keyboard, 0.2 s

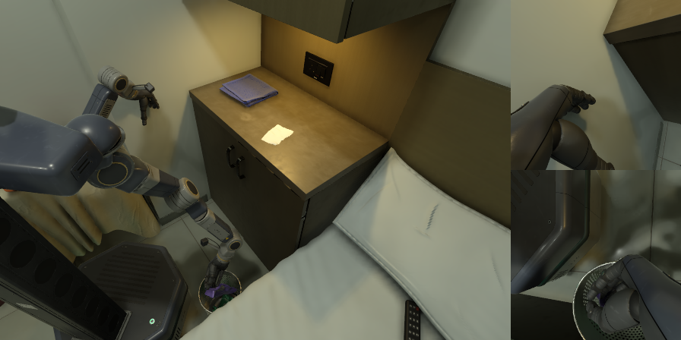R -201 1132 430, -27 45 -85, -34 78 52, 6, tips 15 41 122, 21 56 124, 4 68 125, -13 65 121, -28 66 110. L -428 618 923, 0 100 0, -14 0 -99, 96, tips 15 12 123, 21 -106 124, 4 -106 125, -13 -107 122, -28 -104 102. Camera 1417, 0 72 70, 100 0 0

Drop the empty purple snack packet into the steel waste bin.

R> z6 thumb 0 2 -1 index 0 -2 -1 little 0 -1 1
